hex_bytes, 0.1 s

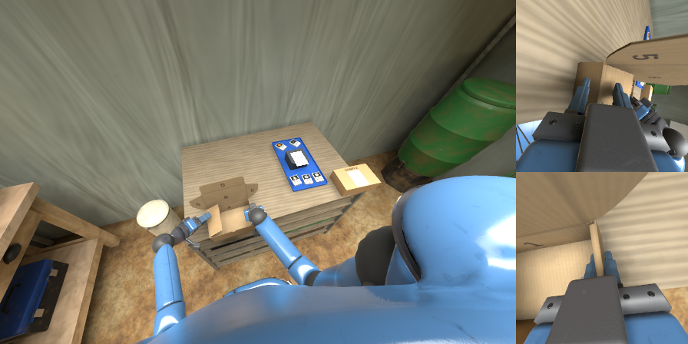R -35 864 412, -17 83 54, 95 0 30, 13. L -257 809 344, 46 56 69, 62 -76 20, 44. Base. Head -17 52. Camera 1691, 0 79 62, 100 0 0

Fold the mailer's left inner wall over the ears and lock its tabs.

800800800800800800FFF7DB7F38459547FF8D3870800800800800800
